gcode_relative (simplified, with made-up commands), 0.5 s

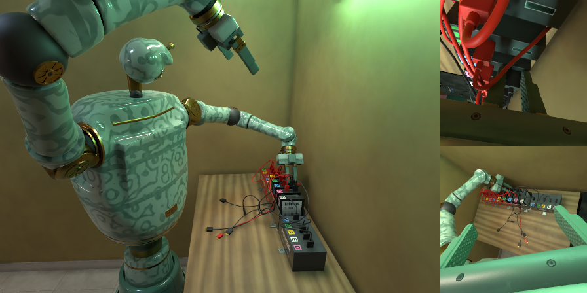R 384 37 691, 23 68 -69, 80 -54 -27, 110. L 442 479 170, 27 -49 -83, 87 50 -2, 21. Base. Camera 645 -542 700, -46 82 -34, 88 48 -2

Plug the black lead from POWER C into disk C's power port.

T2 G91 G1 X0.0 Y0.1 Z0.5 A0.2 B0.0 C0.0 S31.7
